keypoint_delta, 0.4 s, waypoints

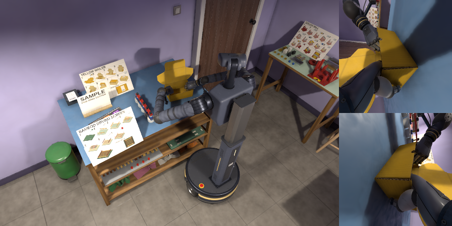R 182 1551 1727, -19 79 58, -95 1 -32, 6, tips 17 34 124, 20 55 124, 4 57 124, -13 55 121, -28 57 109. L -20 1542 1649, -27 77 58, -91 0 -42, 10, tips 12 -34 124, 21 -58 125, 3 -61 124, -13 -61 122, -27 -60 109. Base. Camera 2397, 0 74 67, 100 0 0

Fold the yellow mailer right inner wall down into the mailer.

R502505499490496502502496506t500512496i500495498m500499500r501498499l500498500 L492418499473501486533499515t502517500i500484501m501487501r500486500l499485500 B500500500
